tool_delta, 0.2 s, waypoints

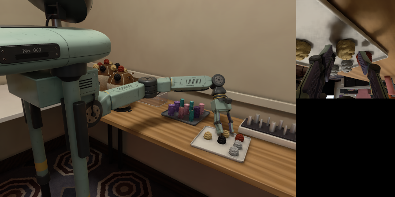R 394 476 917, 12 81 -58, 98 0 20, 50. Base. Camera 518, 1 34 94, 100 -3 0

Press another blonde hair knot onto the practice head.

R503500504500500500476 B500500500
